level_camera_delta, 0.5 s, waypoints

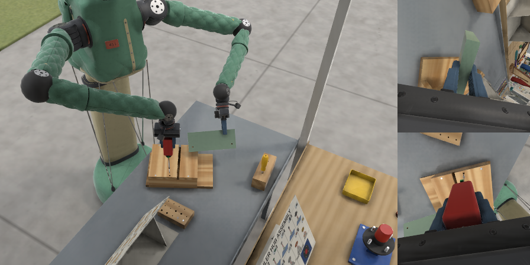R -117 1304 1215, 0 100 1, -100 0 2, 42. L 158 1430 1426, 9 72 -69, 5 -69 -72, 18. Base. Camera 1612, 1 71 71, 100 -2 0

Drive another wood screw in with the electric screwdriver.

R499502501500500500490 L499499501500500501482 B500500500
